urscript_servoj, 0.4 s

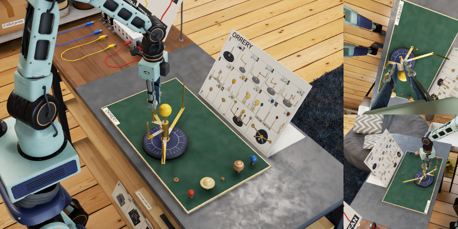R joints -23 16 -26 120 9 46 49, 426 -5 204, 0 -1 -100, 85 53 -1, 19. Torso joints 410. Base. Camera -186 -1033 1242, 41 61 -68, 84 -55 1
servoj([-0.4005, 0.2756, -0.4589, 2.0969, 0.1571, 0.8032, 0.8538])
rq_move(220)
set_torso([0.410])
set_base([0.000, 0.000, 0.0000])

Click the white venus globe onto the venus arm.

servoj([-0.3970, 0.2816, -0.4556, 2.1035, 0.1663, 0.7891, 0.8495])
rq_move(255)
